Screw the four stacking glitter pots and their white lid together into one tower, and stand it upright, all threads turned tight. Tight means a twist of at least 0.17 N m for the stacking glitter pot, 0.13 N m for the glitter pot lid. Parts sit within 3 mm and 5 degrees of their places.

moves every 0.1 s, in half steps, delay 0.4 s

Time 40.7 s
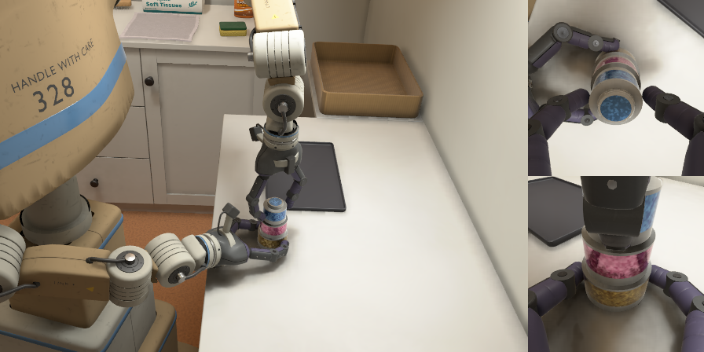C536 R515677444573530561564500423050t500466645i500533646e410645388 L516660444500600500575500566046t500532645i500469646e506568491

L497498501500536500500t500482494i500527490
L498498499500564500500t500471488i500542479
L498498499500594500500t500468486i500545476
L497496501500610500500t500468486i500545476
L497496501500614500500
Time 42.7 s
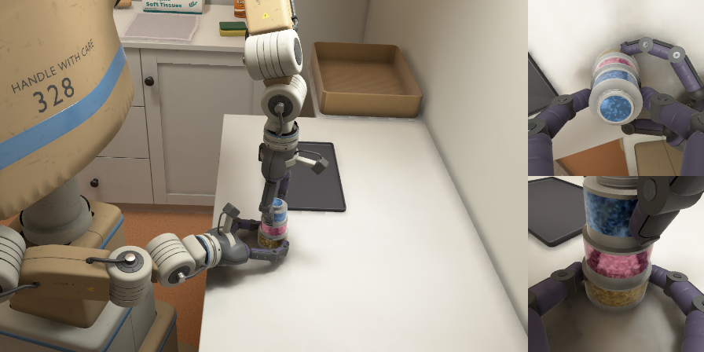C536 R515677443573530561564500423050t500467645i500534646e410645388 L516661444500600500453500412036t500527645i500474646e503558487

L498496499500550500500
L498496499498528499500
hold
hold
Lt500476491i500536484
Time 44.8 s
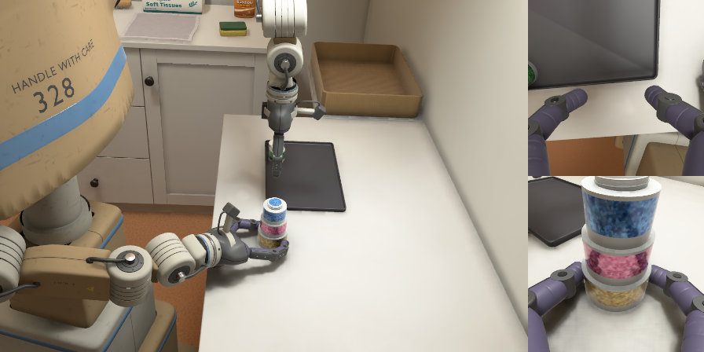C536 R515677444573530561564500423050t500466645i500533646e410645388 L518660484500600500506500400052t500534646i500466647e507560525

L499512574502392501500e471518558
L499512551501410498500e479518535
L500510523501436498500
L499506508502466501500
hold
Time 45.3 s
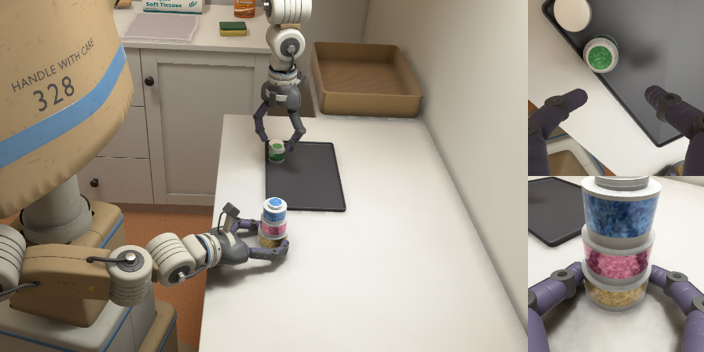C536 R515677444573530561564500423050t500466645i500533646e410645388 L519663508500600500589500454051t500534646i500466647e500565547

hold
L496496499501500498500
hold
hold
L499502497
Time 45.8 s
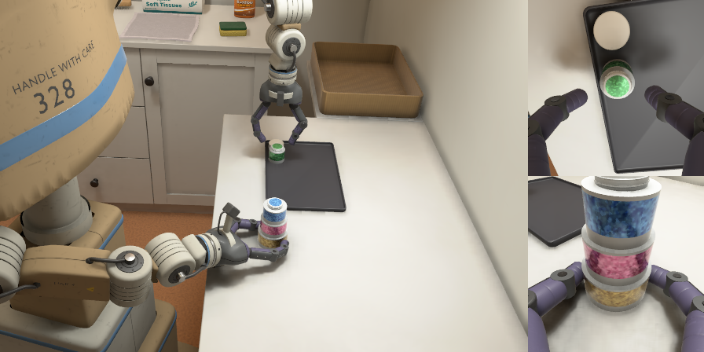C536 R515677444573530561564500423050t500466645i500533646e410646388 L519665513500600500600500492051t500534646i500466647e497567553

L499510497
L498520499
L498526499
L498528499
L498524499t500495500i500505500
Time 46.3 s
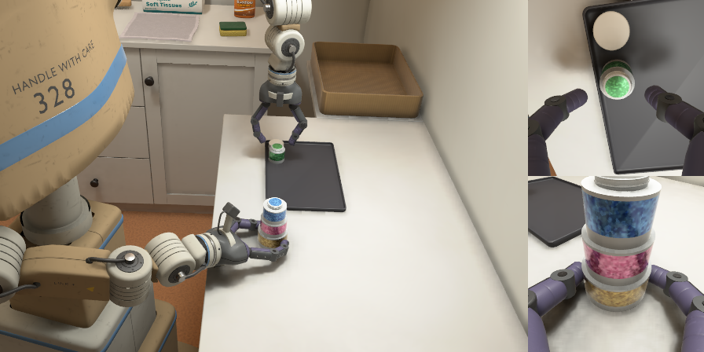C536 R515677444573530561564500423050t500466645i500533646e410645388 L519666513500600500600500492051t500534646i500466647e497568553

L498516499
L498508499t500495500i500505500
L496502499t500494500i500505500e500512500
Lt500494500i500505500e499512502
Lt500494500i500505500
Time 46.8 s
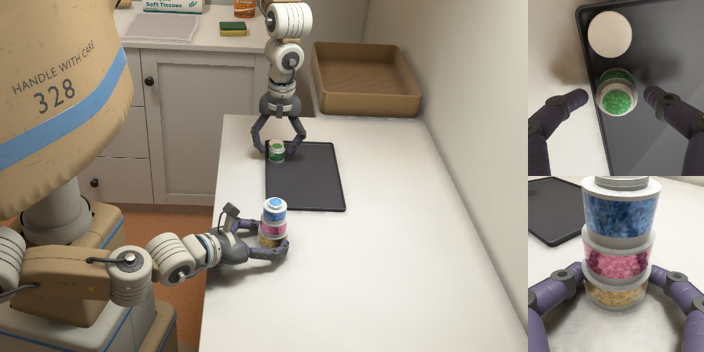C536 R515677444573530561564500423050t500466645i500533646e410645388 L519673513500600500600500492047t500532646i500468647e498572551

L498498499t500494500i500505500
Lt500493498i500509498
Lt500482492i500528489
Lt500471485i500543477
Lt500469484i500546473
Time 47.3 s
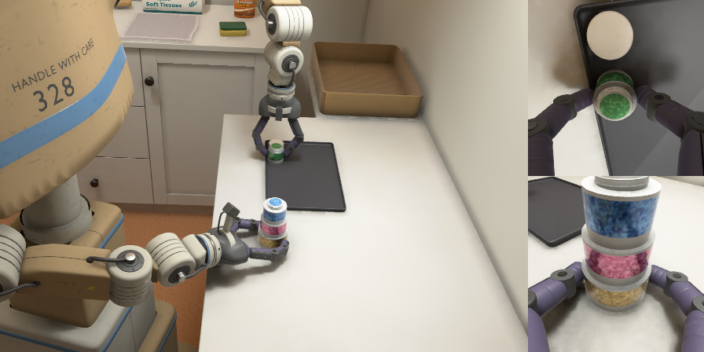C536 R515677444573530561564500423050t500466645i500533646e410645388 L519674513500600500600500492033t500524647i500474647e498574551

L497494497i500547473
L497484497
L497472490500496500500
L496458469500478500500
L494450445500456500500
L496450422500426500500
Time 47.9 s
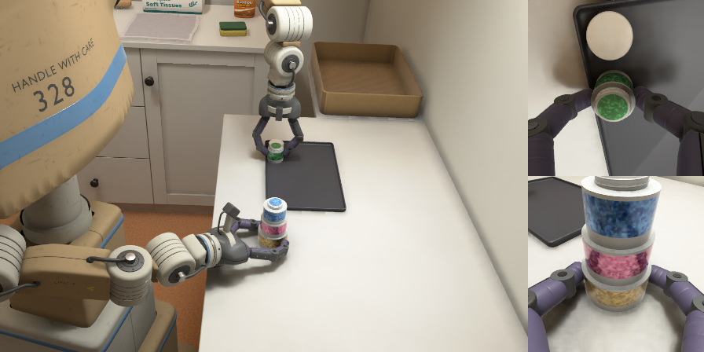C536 R515677444573530561564500423050t500466645i500533646e410645388 L519674513500600500600500492029t500521645i500475646e498574552

L494456409500402500500
L493464406500394500500e532482426
L491466404499390502500e529472413
L491468406499392502500e522468412
L492468402500390500500e517468410
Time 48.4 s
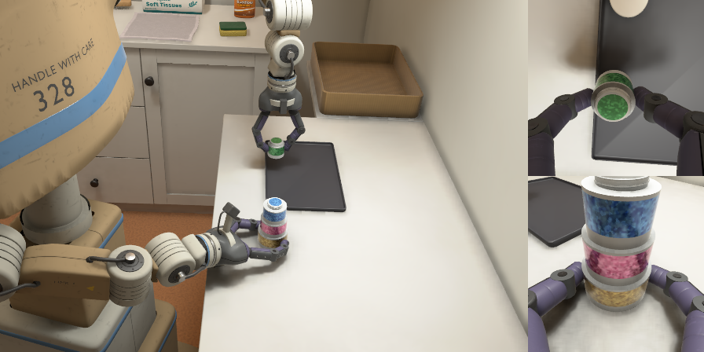C536 R515677444573530561564500423050t500466645i500533646e410645388 L519664503501600500597499524029t500521645i500475646e501570546

L493470404501392498500e510476410
L492470402498390499500e504478410
L490470401498390499500e498482408
L491472404498390499500e492482408
L491476410498392499500e489490418
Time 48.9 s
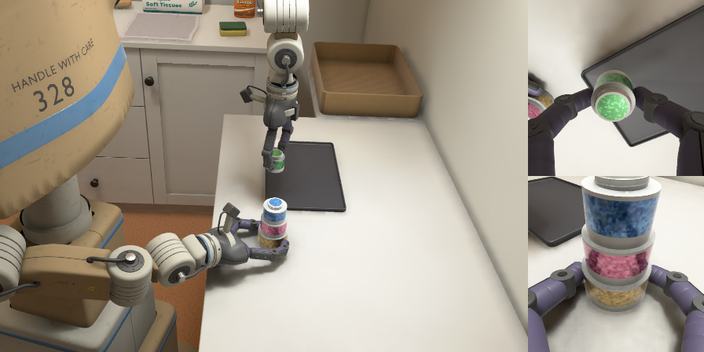C536 R515677444573530561564500423050t500466645i500533646e410645388 L517656478500600500534500594029t500521645i500475646e507563524

L492482421498396499500
L494494445500414500500
L497502467500436500500
L498502489498466499500
hold
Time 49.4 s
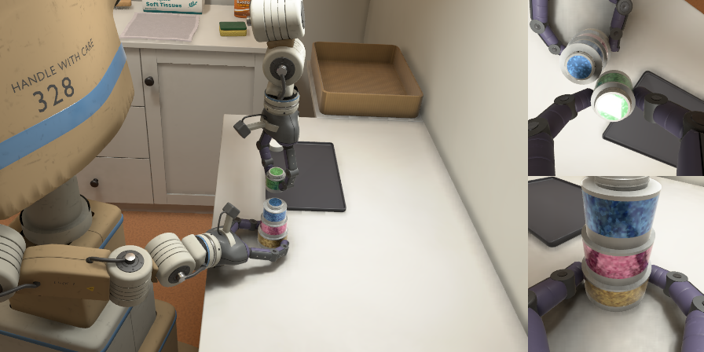C536 R515677444573530561564500423050t500466645i500533646e410645388 L516650452500600500440500580029t500521645i500475646e506558500

hold
hold
L498498499
hold
L497500501
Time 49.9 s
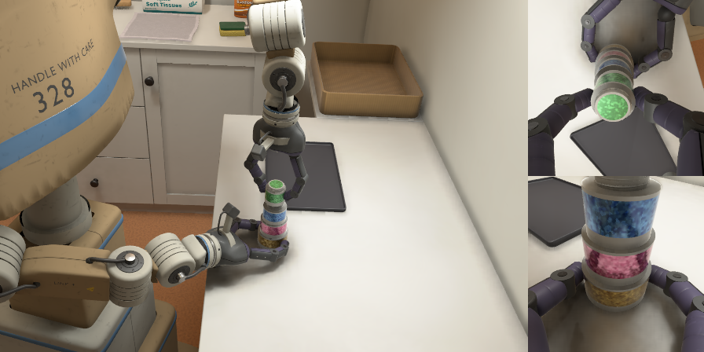C536 R515677444573530561564500423050t500466645i500533646e410645388 L515649444500600500409500542029t500521645i500475646e505561493

L499502504
L500506506
L499508504
L497508501
L497506501
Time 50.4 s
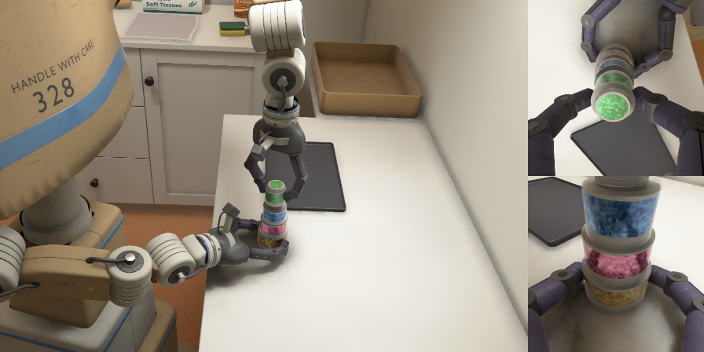C536 R515677444573530561564500423050t500466645i500533646e410645388 L515650444500600500410500543029t500521645i500475646e506562493

L497504501500512500500
L497500501500534500500
L499500502500566500500
L499502502502596501500e493478489
L502502501502610501500
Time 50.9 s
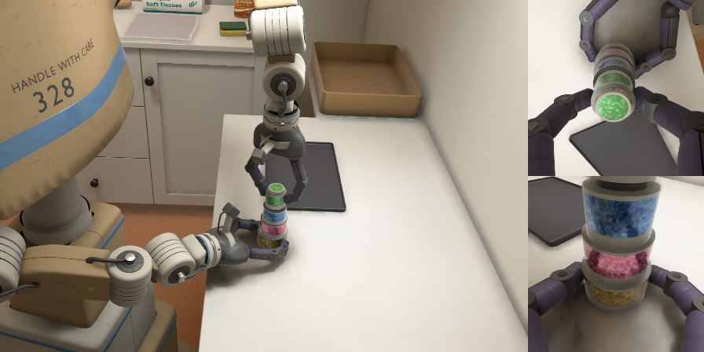C536 R515677444573530561564500423050t500466645i500533646e410645388 L516652445500600500410500543029t500521645i500475646e506563494

L502500501500616500500
L502500501500620500500
L500502500500620500500e490476486
L501500498500618500500
L501500498501616498500
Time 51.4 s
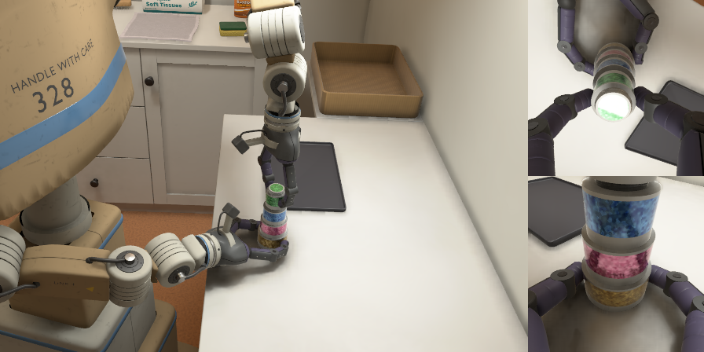C536 R515677444573530561564500423050t500466645i500533646e410645388 L516652445500600500463500593029t500521645i500475646e505559492

L499500497501616498500
L499500497500620500500e492490487
L499502497500620500500e497502490
L499502497501618498500e500506494
L497500497501618498500e500506494
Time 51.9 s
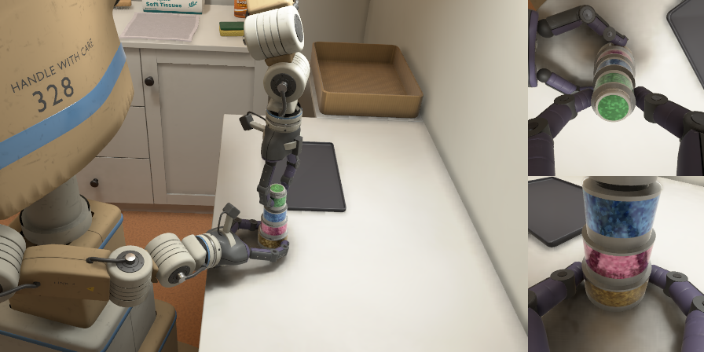C536 R515677444573529561564500423050t500466645i500533646e410645388 L517652444500600500556500583029t500521645i500475646e503553490

L497500497501620498500e500508494
L496500499500620500500e499506496
L496500499500616500500e499502496
L494500498500620500500e499502496
L494502500498622499500
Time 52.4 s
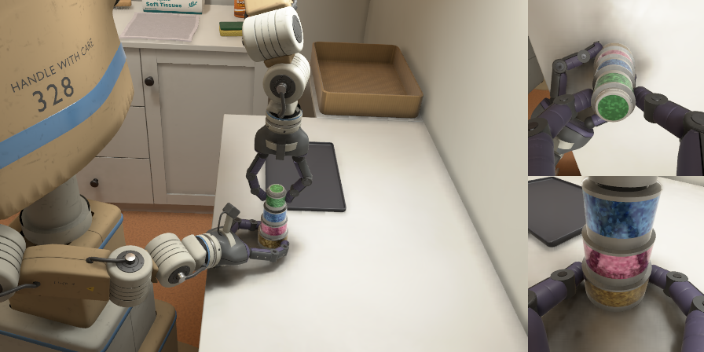C536 R515677443573530561564500423050t500466645i500533646e410644388 L517653444500600500598500479029t500521645i500475646e502552488

L496500501498618499500e499500497
L496500501500616500500e502506501
L496500501500620500500e504510501
L495500502498618499500
L495500502498618499500e501502503
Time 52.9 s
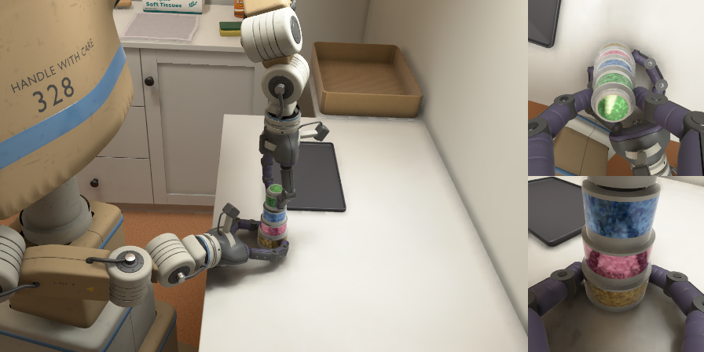C536 R515677443573530561564500423050t500466645i500533646e410645388 L516653444500600500528500404029t500521645i500475646e501551487

L495500502500618500500e503506503
L497500503500606500500t500484494i500526490
L497500503500584500500t500501500i500501500
L497500501500554500500t500502500i500498500
L497500501499526502500t500504500i500496500
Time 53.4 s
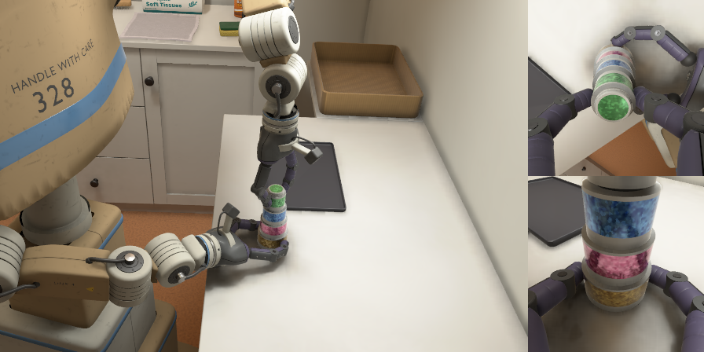C536 R515677444573530561564500423050t500466645i500533646e410645388 L515653444500600500429500429029t500521645i500475646e501551488

L497500501499494502500t500507500i500495500
L498498499500464500500t500508500i500495500
L499498497501434498500t500505500i500498500
L498498499500406500500
L498498499500386500500t500500501
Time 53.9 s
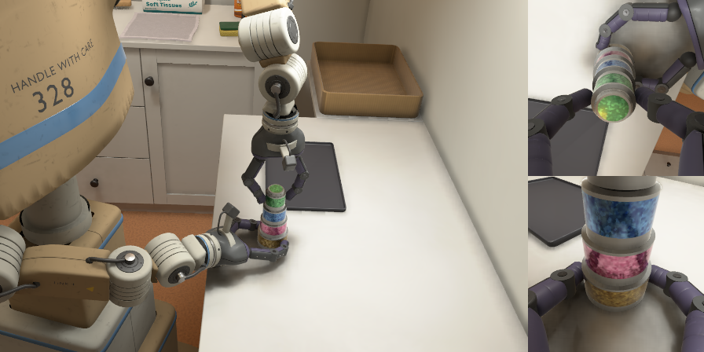C536 R515677444573529561564500423050t500466645i500533646e410645388 L515653444500600500403500475037t500525645i500472646e501550487

L501496498500382500500
L501496498500382500500
L500498500501378498500
L497498501501380498500
L499498502500380500500
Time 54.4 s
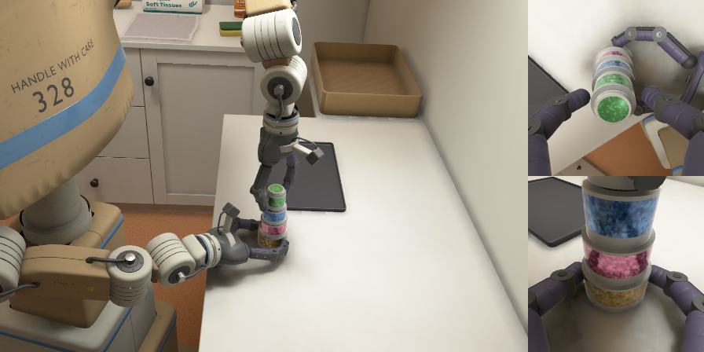C536 R515677444573530561564500423050t500466645i500533646e410645388 L516653444500600500448500415046t500531646i500469646e503554489

L500498500500380500500e504520501
L498498499500378500500e501510498
L498496499501380498500e499504496
L497496501500380500500e501506498
L497498503500382500500e500500500
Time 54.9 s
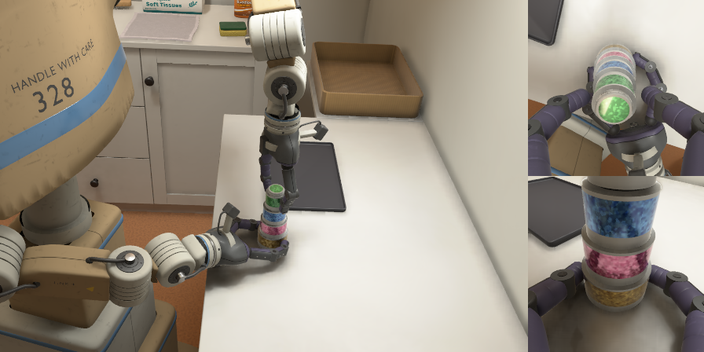C536 R515677444573530561564500423050t500466645i500533646e410645388 L516653444500600500552500415046t500531646i500469646e505561492

L497500503500378500500e499498497
L497498501500378500500t500495500i500504501e500500500
L497496501500382500500e499498497
L496498501500392500500t500494500i500505500
L496496499500418500500t500494500i500506500
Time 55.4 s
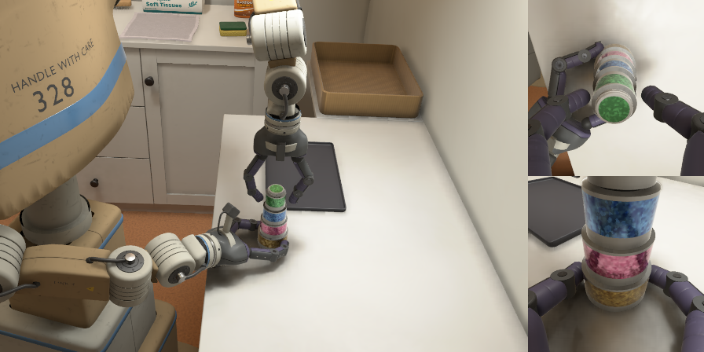C536 R515677444573530561564500423050t500466645i500533646e410645388 L516653444500600500600500508046t500531646i500469646e505562492

L497498501500446500500t500494500i500506500
L497498501500476500500t500499500i500502500
L497498501500506500500t500487495i500519493
L498498499500536500500t500475489i500536483
L498498499500566500500t500467483i500546473
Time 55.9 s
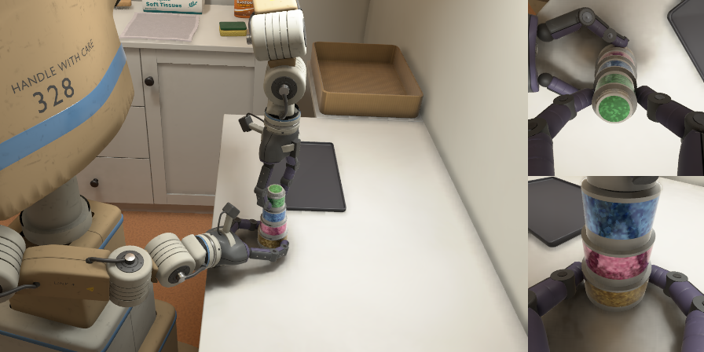C536 R515677444573529561564500423050t500466645i500533646e410645388 L516653444500600500554500584034t500524647i500474647e506563492

L497496501500592500500i500545474
L496496501500610500500t500468484i500546474
L496496499500614500500
L498496499500616500500
L497496501500616500500
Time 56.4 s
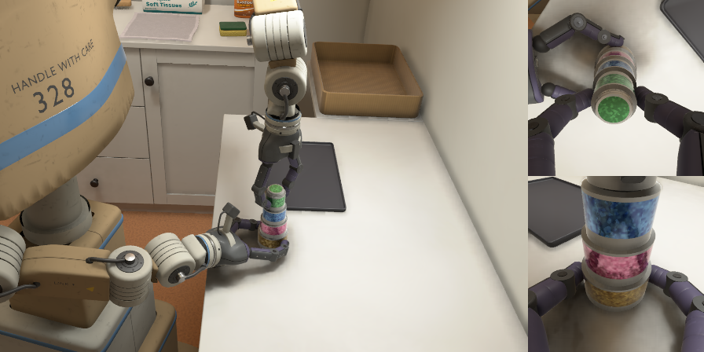C536 R515677444573529561564500423050t500466645i500533646e410645388 L516653444500600500576500565029t500522645i500476646e505563492

L497496501500616500500e491472490
L497496501498616499500
L497496501498618499500
L497498501500618500500
L498496499500616500500e494492492
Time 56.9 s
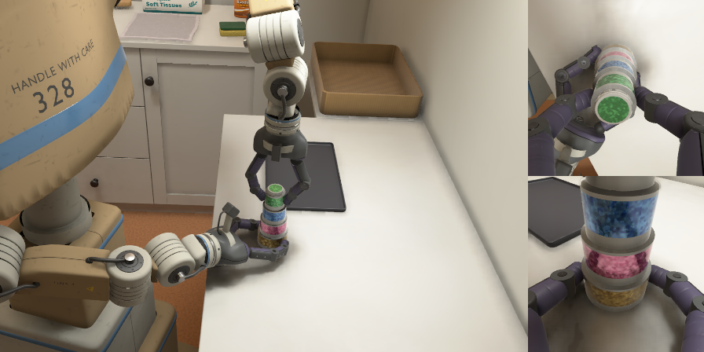C536 R515677444573529561564500423050t500466645i500533646e410645388 L516654444500600500594500466029t500522645i500476646e504558490

L498496499500616500500e499500497
L497496501500616500500e500502500
L497496501500618500500e501502503
L497496501498618499500e502504501
L498496499500616500500
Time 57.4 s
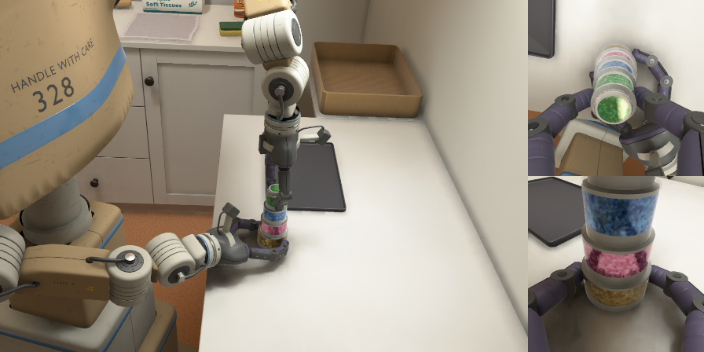C536 R515677443573529561564500423050t500466645i500533646e410645388 L516654444500600500515500401029t500522645i500476646e502552488

L498496499500608500500e494492492
L498496499500594500500
L497496501500572500500
L497496501500550500500
L498496499498528499500
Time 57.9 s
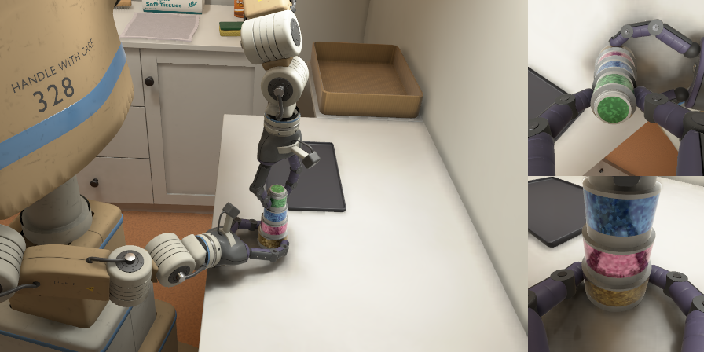C536 R515677444573530561564500423050t500466645i500533646e410645388 L516654444500600501420500439029t500522645i500476646e501552488

hold
hold
L500496500500502500500t500476490i500537483
L499494502t500491497i500514496
L499486510t500501500i500499500
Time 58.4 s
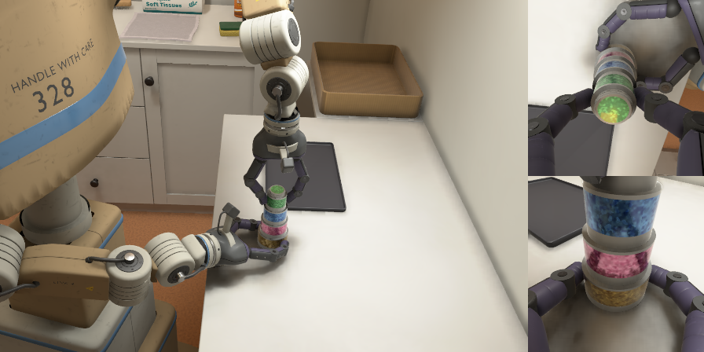C536 R515677443574530561564500423050t500466645i500533646e410645388 L516654444500600500401500484029t500522645i500476646e500550486

L498480525500496500500t500503500i500497500
L498488561500478500500t500504500i500495500
L500500596500452500500t500510500i500492500e525504587
L501514617500424500500i500494500e532532619
L503520624500402500500t500503500i500499500e525544623
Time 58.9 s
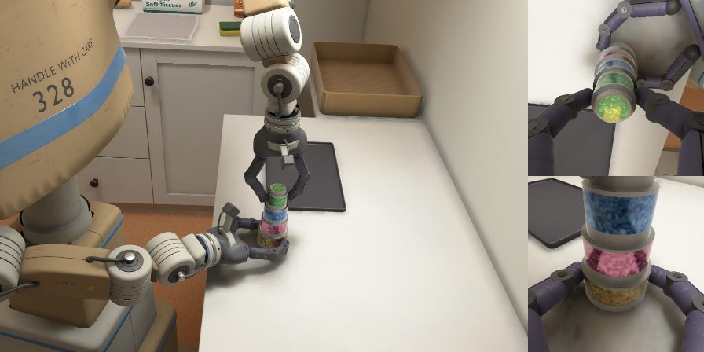C536 R515677444573529561564500423050t500466645i500533646e410645388 L516653445500600500401500484033t500524646i500474647e500549487

L502522626502392501500e511542620
L501520623502390501500e497546622
L499522623502388501500e485542620
L501524623500388500500
L501524623500388500500e462542609
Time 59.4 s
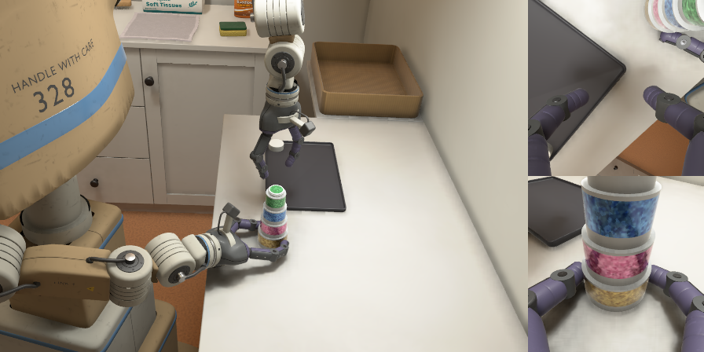C536 R515677444573530561564500423050t500466645i500533646e410645388 L517655473501600499430500428048t500532646i500468647e506552513

L501526623502386501500e454542600
L502526615502386501500
L501524600502392501500
L500520566503414499500
L500518536503436499500
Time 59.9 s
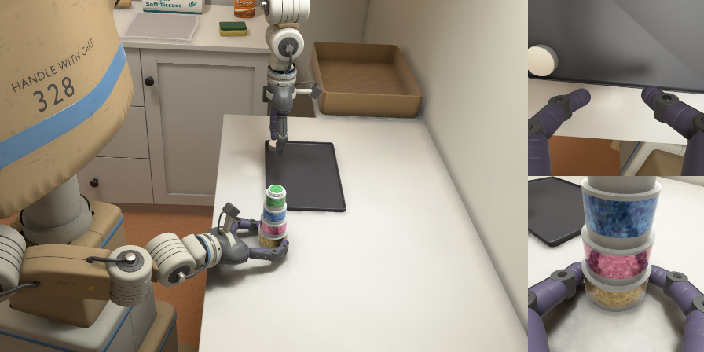C536 R515677444573530561564500423050t500466645i500533646e410645388 L518662506500600499526499403046t500531646i500469647e500563545

L499510515501466498500
L499500504501490498500
hold
L497496497
L497498497
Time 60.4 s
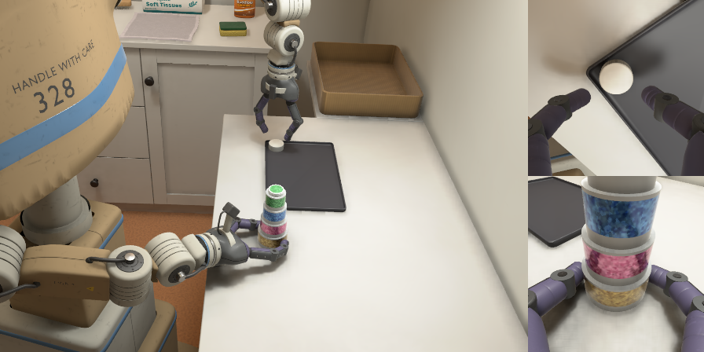C536 R515677444573530561564500423050t500466645i500533646e410645388 L519669526500600500587500451045t500531646i500469647e491570561

L499502497
L500510500
L498518499
L498524499500500500500e505520493
L498518499e503520497
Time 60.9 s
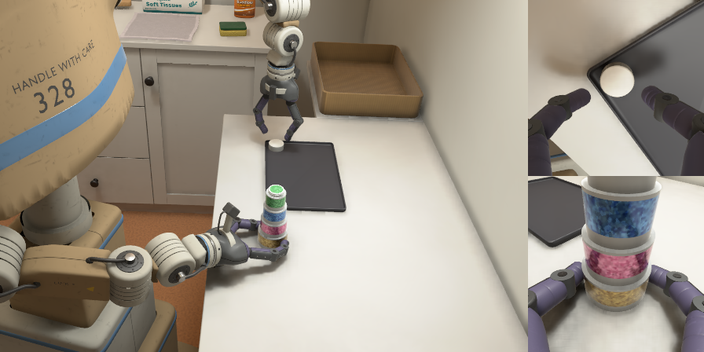C536 R515677444573530561564500423050t500466645i500533646e410645388 L519669526500600500588500452045t500531646i500469647e490571561

L499510497
L505502493
L512498489
L517496487
L522496486
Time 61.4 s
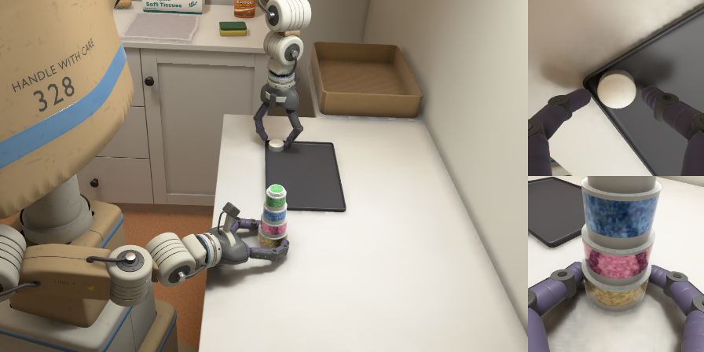C536 R515677444573530561564500423050t500466645i500533646e410645388 L519675526500600500588500452045t500531646i500469647e491574560

L519496488
L512498491
hold
L496498501t500495500i500505500
L490502503
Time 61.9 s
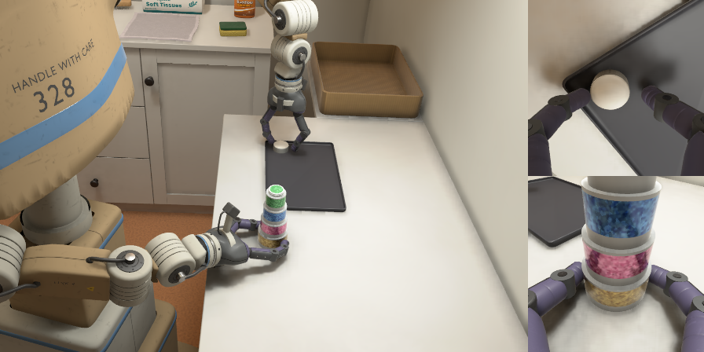C536 R515677444573530561564500423050t500466645i500533646e410645388 L524675523500600500588500452045t500531646i500469647e494575557

L490506503t500495500i500505500
Lt500495500i500505500
Lt500495500i500505500
L496496499t500499500i500502500
Lt500488496i500519493
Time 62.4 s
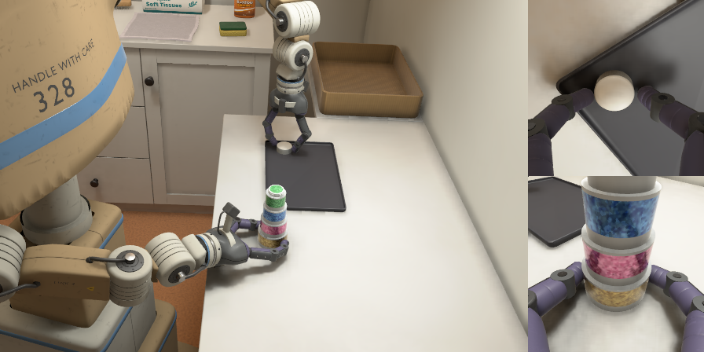C536 R515677444573530561564500423050t500466645i500533646e410645388 L524676523500600500588500452037t500527646i500473647e494575556

Lt500476490i500536483
L498498499t500468484i500545474
hold
Lt500468485i500544475
L497494497t500469485
L496486494
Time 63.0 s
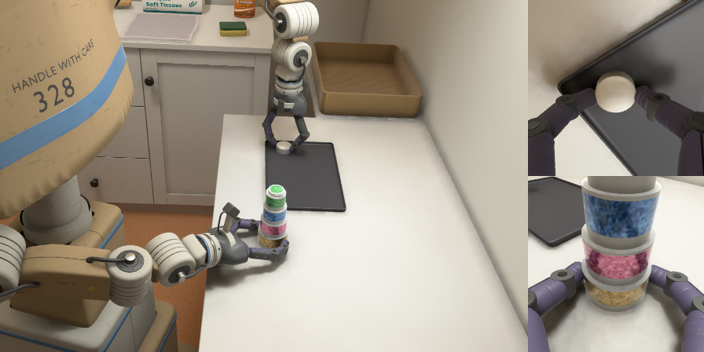C536 R515677444573530561564500423050t500466645i500533646e410645388 L524676523500600500588500452030t500524646i500477646e494575556

L496474486500496500500
L494462462500478500500
L492454433500454500500
L489452418500426500500
L488452409500404500500
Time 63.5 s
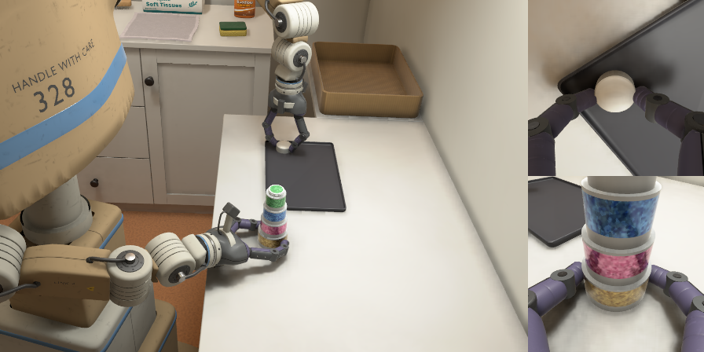C536 R515677444573530561564500423050t500466645i500533646e410645388 L524676523500600500588500452029t500522645i500477646e494575556

L487452404499390502500e533476435
L488456407499390502500e533458423
L488456409500392500500e528456419
L489456405500390500500e523458415
L486458406499388502500e517464415
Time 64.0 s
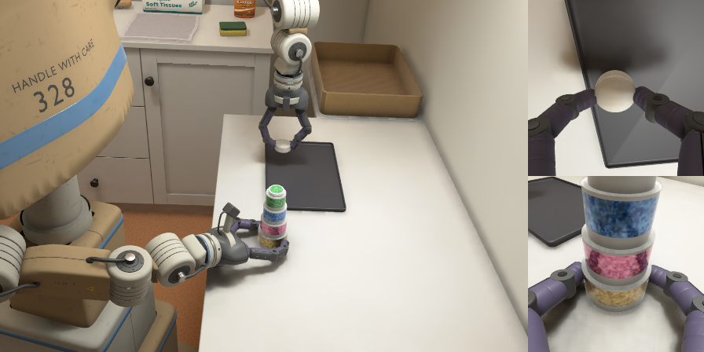C536 R515677444573530561564500423050t500466645i500533646e410645388 L522665506501600500600499502029t500522645i500477646e500572548

L489458405500388500500e512468417
L487458404500388500500e506470415
L487460404498390499500e500470415
L488460407498392499500e494472415
L486464406498390499500e488474413
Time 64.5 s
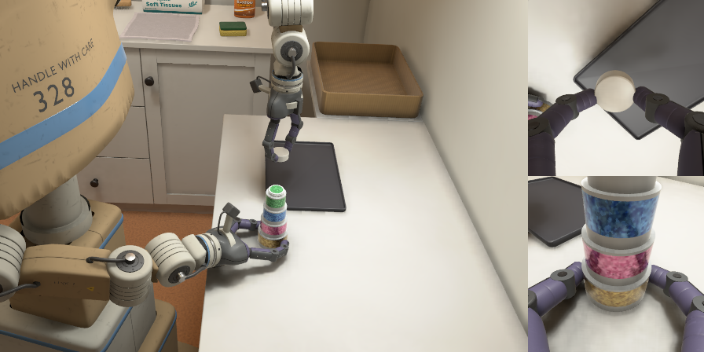C536 R515677444573530561564500423050t500466645i500533646e410645388 L520654481500600500553500585029t500522645i500477646e506561527

L488470409498388499500e486486414
L489480418500392500500e487502423
L491496446500414500500
L494510475498436499500
L498512495498464499500
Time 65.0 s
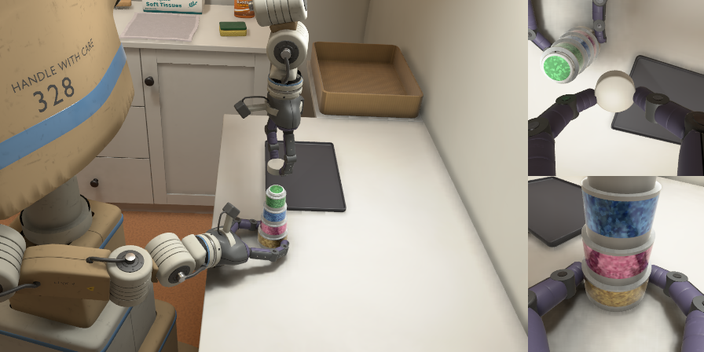C536 R515677444573530561564500423050t500466645i500533646e410645388 L517644457500600500457500590029t500522645i500477646e506553504

hold
hold
hold
hold
hold
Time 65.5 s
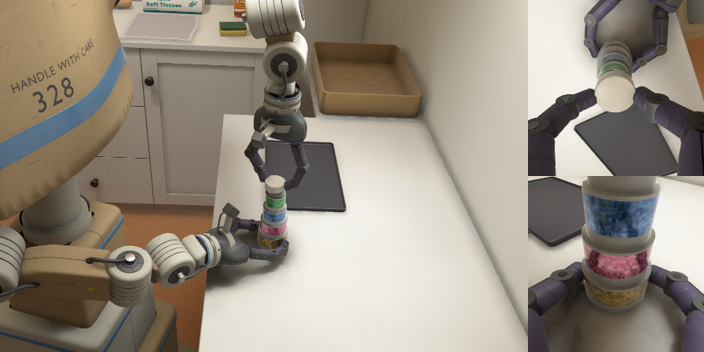C536 R515677444573530561564500423050t500466645i500533646e410645388 L516644444500600500409500542029t500522645i500477646e504556493

hold
L499498502
hold
L497498501
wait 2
L499500504
L500504506
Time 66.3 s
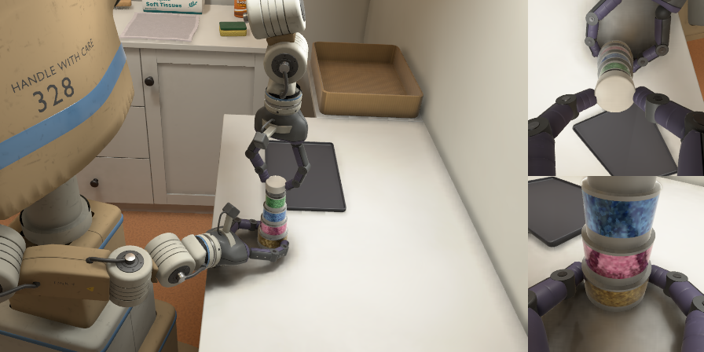C536 R515677444573530561564500423050t500466645i500533646e410645388 L516644444500600500409500541029t500522645i500477646e504556493

L499506504
L499508502
L497506501
L497504501500504500500
L497502501500524500500
L497500501500550500500
L498500499501580498500e494486492
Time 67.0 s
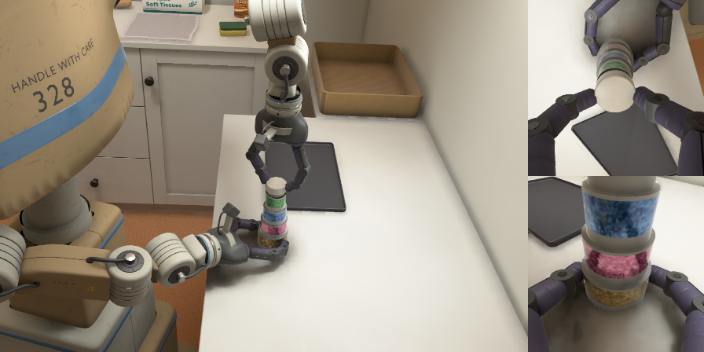C536 R515677444573530561564500423050t500466645i500533646e410645388 L516646445500600500409500541029t500522645i500477646e505557494

L498500499500606500500
L500500500500616500500e491480488
L500500500500618500500
L498500499500622500500
L498500499500620500500e486474485
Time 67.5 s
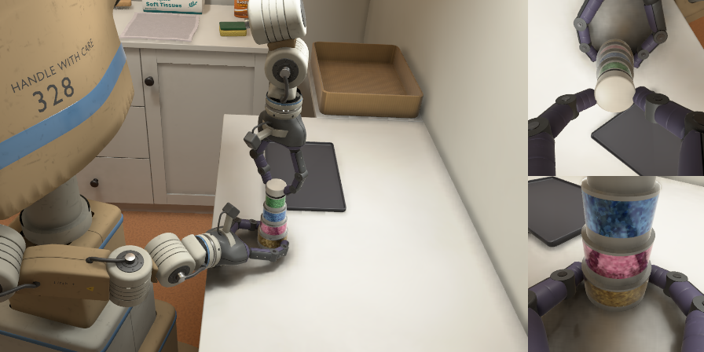C536 R515677444573530561564500423050t500466645i500533646e410645388 L516647445500600500428500570029t500522645i500477646e504556493

L498500499500618500500
L496500499500618500500
L496500501500618500500e494494492
L496500501500622500500
L496500501500620500500e498500493
